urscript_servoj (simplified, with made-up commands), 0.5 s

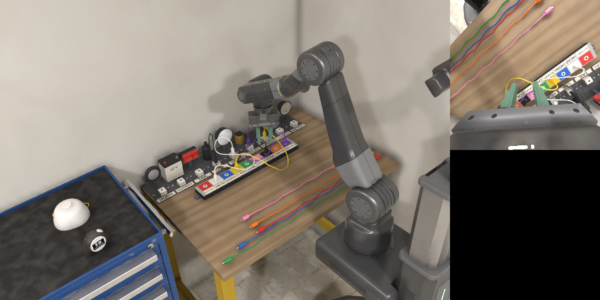R joints -7 35 80 3 68 39, 561 5 199, -6 4 -100, 55 83 0, 32. Torso joints 465. Base. Camera -547 873 1205, 68 -42 -59, -58 -81 -9
servoj([-0.1198, 0.6131, 1.4044, 0.0503, 1.1787, 0.6839])
rq_move(180)
set_torso([0.465])
set_base([0.000, 0.000, 0.0000])

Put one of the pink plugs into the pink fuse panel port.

servoj([-0.1852, 0.5847, 1.4584, 0.2815, 1.2625, 0.9566])
set_base([0.000, 0.000, 0.0002])
